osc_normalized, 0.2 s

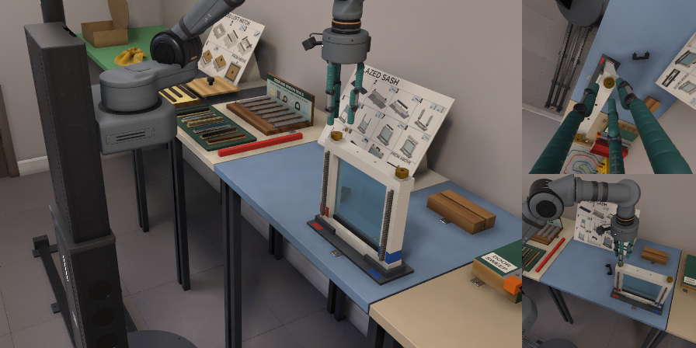R 465 -308 302, 0 0 -100, 33 94 0, 40. Base. Camera -294 -1278 769, 44 77 -45, 87 -49 1

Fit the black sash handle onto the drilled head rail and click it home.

[0.030, 0.011, 0.044, 0.006, -0.034, -0.265, 0.53, 0.000, 0.000, 0.000]
